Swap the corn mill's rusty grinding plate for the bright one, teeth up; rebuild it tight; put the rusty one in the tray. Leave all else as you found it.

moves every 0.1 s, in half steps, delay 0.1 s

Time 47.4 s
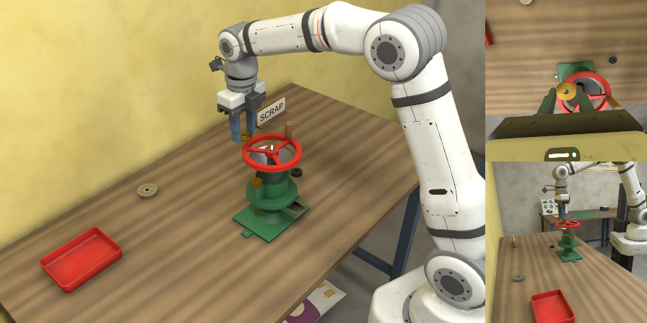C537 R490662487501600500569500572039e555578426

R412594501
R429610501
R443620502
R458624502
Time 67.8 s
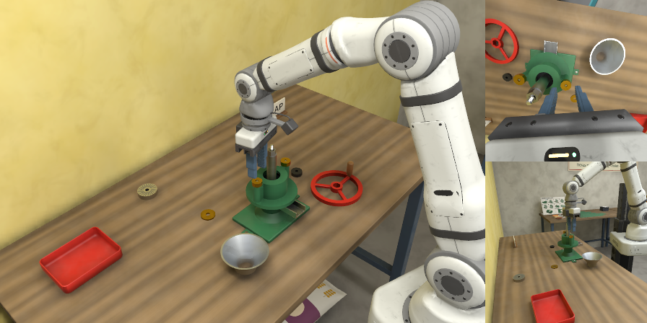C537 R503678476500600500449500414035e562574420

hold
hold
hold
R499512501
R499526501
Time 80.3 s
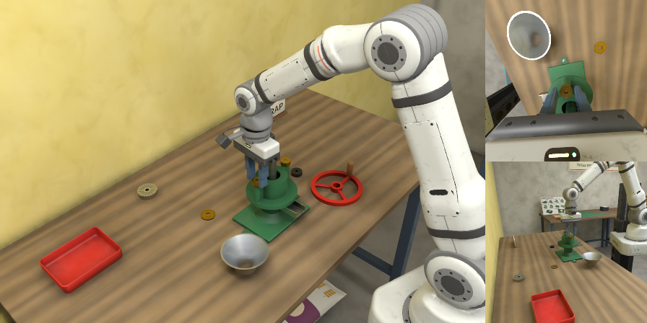C537 R503685476500600500453500588033e559576423

R500500500501620499500
R500500500501620499500
R500500500501620499500
R500500500500620500500
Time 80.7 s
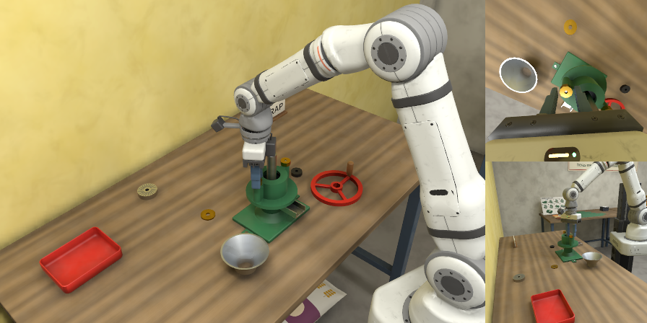C537 R503685476500600500534500594033e559576423

R500498500500618500500
R500500500500618500500
R500500500501620499500
R500500500501620499500
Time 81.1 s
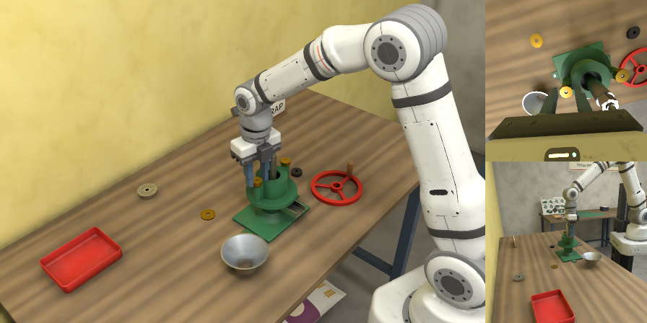C537 R503685476500600500593500538033e559576423

R500500500501620499500
R500500500500620500500
R500500500500620500500
R500500500501618499500
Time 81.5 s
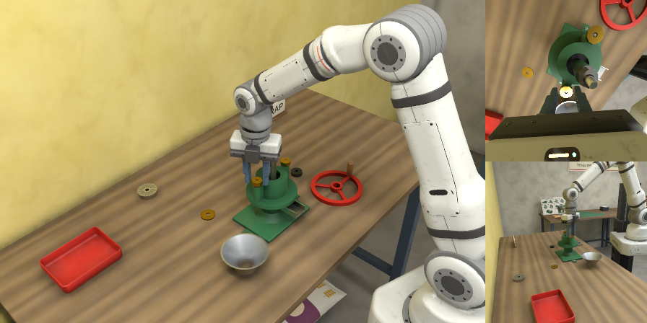C537 R503685476500600500590500456033e559576423

R500500500501594499500
R500500500500550500500
hold
hold
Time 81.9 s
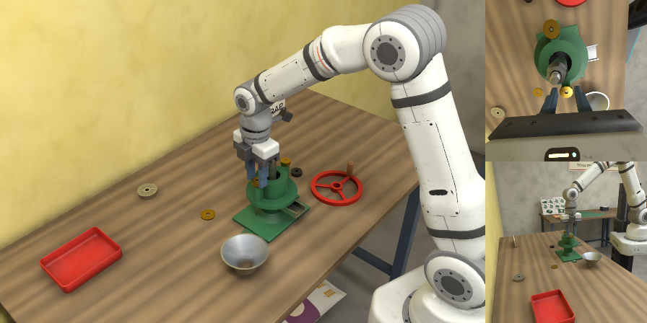C537 R503685476500600500564500423033e559576423

R500500500500500500467
hold
hold
hold
hold
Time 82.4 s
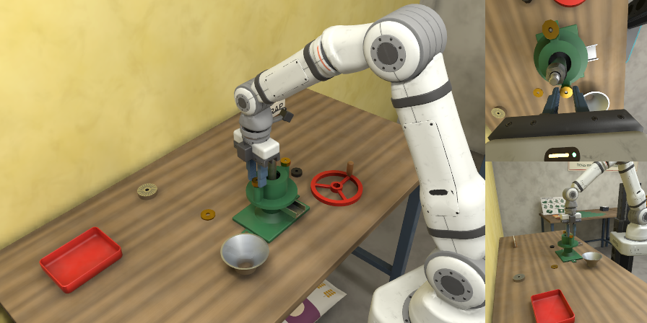C537 R503685476500600500564500423025e559576423

hold
R500498500500474500500
R500498500500430500500
R500498500500396500500
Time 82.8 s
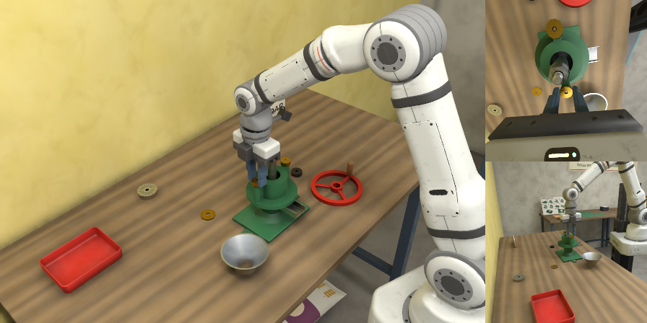C537 R503685476500600500578500438025e559576423

R500498500499382501500
R500498500499380501500
R500498500499380501500
R500498500499382501500
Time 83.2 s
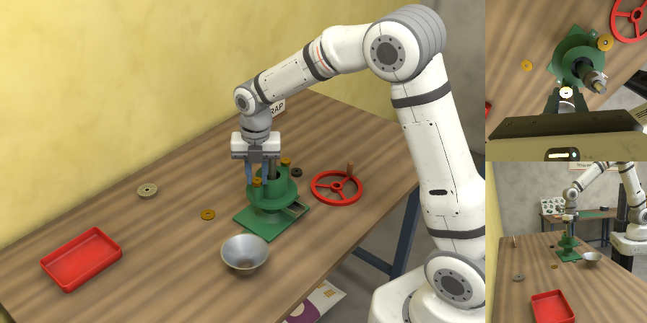C537 R503685476501600500599499515025e559576423

R500498500499382501500
R500498500499380501500
R500498500499380501500
R500498500499380501500
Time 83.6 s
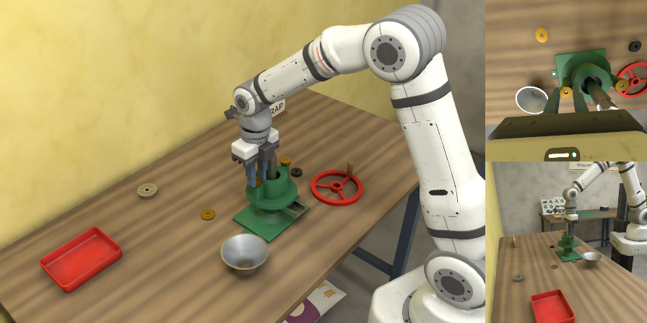C537 R503685476501600501555499584025e559576423

R500498500499380501500
R500498500499380501500
R500498500497380500500
R501498501497380500500
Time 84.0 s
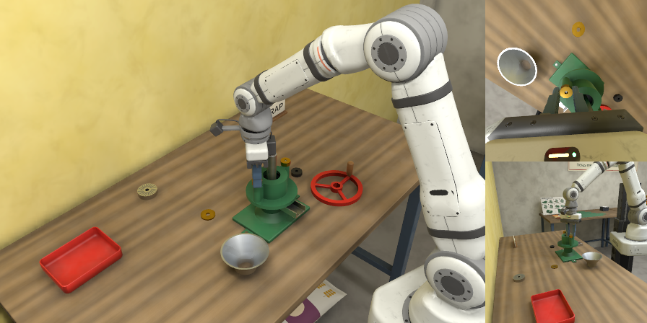C537 R503685476500600501475499597025e559576422

R501500501497380500500
R501500501499382501500
R501500501499382501500
R501500501500380500500
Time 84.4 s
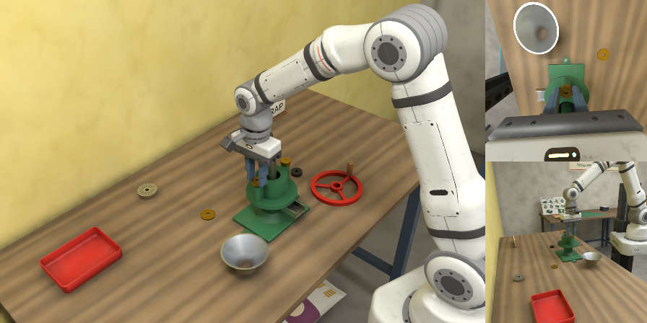C537 R503685476500600500411500546025e559576423

R501500501500380500500
R501500501500380500500
R501500501499380501500
R499500501499406501500
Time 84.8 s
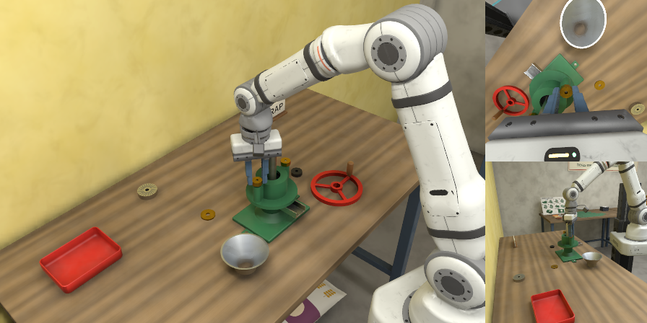C537 R503685476500600500406500465025e559576423

R499500501500450500500
hold
hold
R499500501500500500510
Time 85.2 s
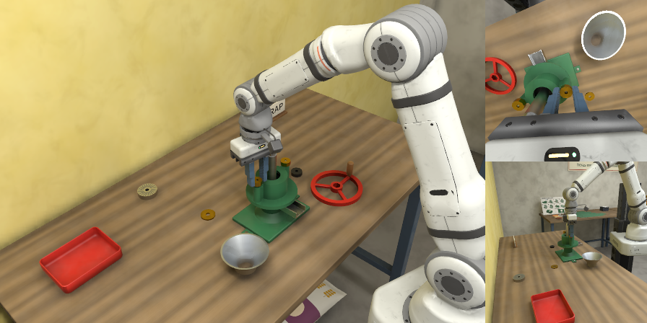C537 R503685476501600500416500445025e559576423

R499500501500500500508
hold
hold
R501500499500508500500
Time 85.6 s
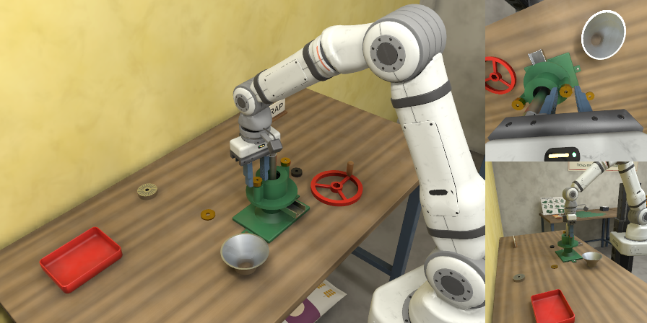C537 R503685476501600500417500445033e559576423

R501500499500548500500
R500500500500590500500
R500498500501614499500
R500500500501618499500
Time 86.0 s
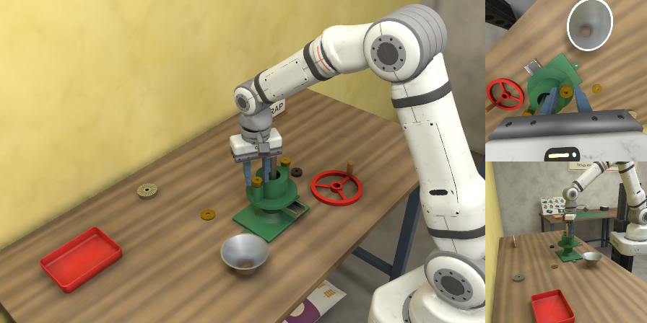C537 R503685476500600500400500493033e559576423

R500500500501620499500
R500500500501620499500
R500500500501620499500
R500500500501620499500
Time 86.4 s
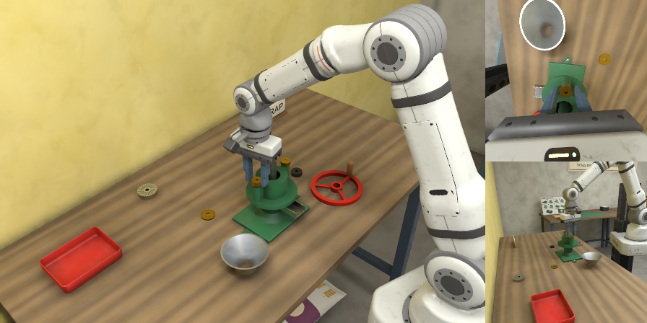C537 R503685476500600500428500569033e559576423

R500500500500620500500
R500498500500620500500
R500500500501618499500
R500500500501618499500
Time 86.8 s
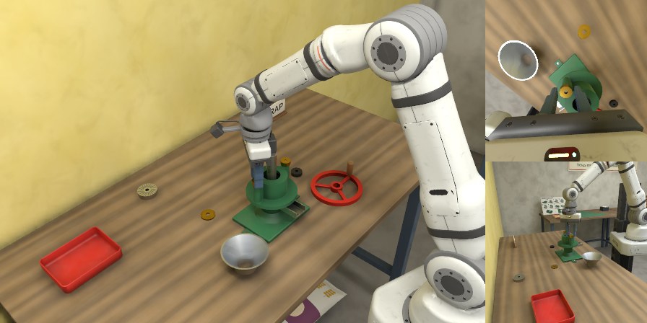C537 R503685476500600500503500600033e559576423

R500500500501620499500
R500498500501620499500
R500498500501620499500
R500500500500620500500
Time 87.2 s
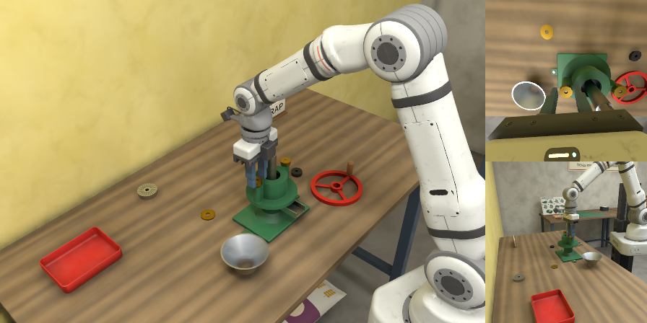C537 R503684476500600500576499564033e559576423

R500500500500620500500
R500500500501618499500
R500500500501618499500
R500500500501620499500
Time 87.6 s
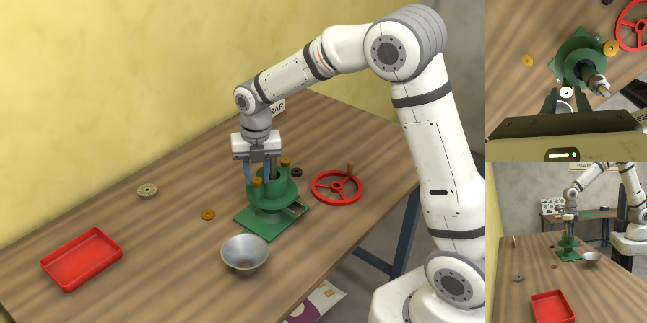C537 R503685476500600500599500487033e559576423

R501500499500620500500
R500500500500612500500
R500500500501574499500
hold
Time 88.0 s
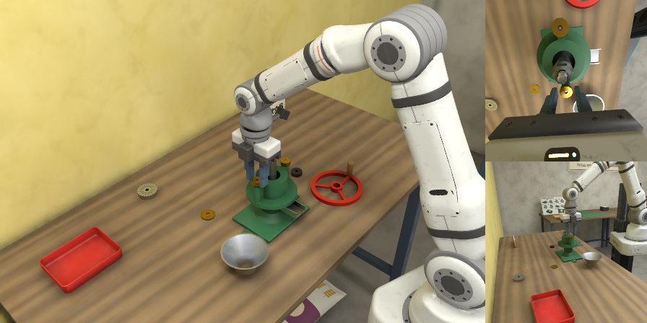C537 R503685476500600500565500424033e559576423

hold
R500500500501500501467
hold
hold
